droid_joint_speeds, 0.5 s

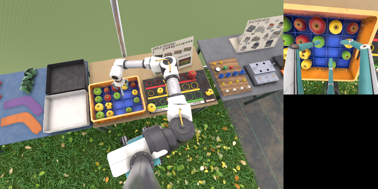R joints 78 26 -102 80 -99 71 4, 529 -52 145, 0 -1 -100, -60 -80 1, 83, tips 0 -48 199, 42 24 200, -41 24 200. Torso joints 493. Base. Camera 30 -29 1252, 33 -14 -93, -39 -92 0

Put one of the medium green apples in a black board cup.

[-0.04, -0.22, 0.03, -0.18, 0.00, 0.01, 0.04, 0.52, 0.000, 0.000, 0.000, 0.000, 0.000, 0.000, 0.000, 0.000, 0.000, 0.000, 0.000, 0.000, 0.000]
